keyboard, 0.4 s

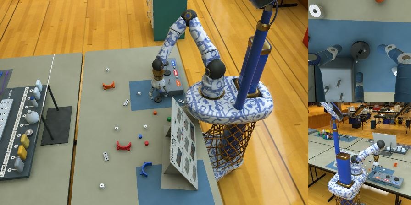R 9 1311 1312, 0 100 0, -93 0 37, 83, tips 0 -49 147, 43 25 146, -43 25 147. Base. Camera 2166, -1 73 69, 100 1 0

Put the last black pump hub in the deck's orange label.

> a2 f29 q1 x34 thumb 0 17 0 index -13 -8 0 middle 15 -8 0
